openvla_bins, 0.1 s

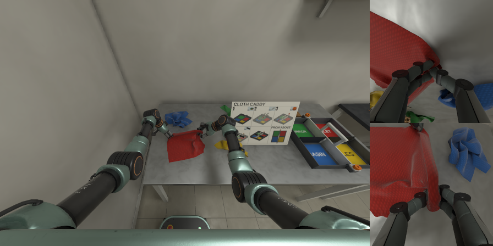R 97 66 841, -53 30 79, 8 -91 40, 0, tips 0 -7 147, 12 5 148, -12 5 148. L -105 88 867, 34 55 76, -55 -54 64, 0, tips 0 5 145, 12 -5 148, -12 -6 145. Base. Head 0 49. Camera 1551, 0 -66 -75

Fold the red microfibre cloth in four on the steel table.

127 128 126 136 132 128 0 128 128 128 128 128 128 128 128 128 128 128 128 128 128 128 0 128 128 128 128 128 128 128 128 128 128 128 128 128 128
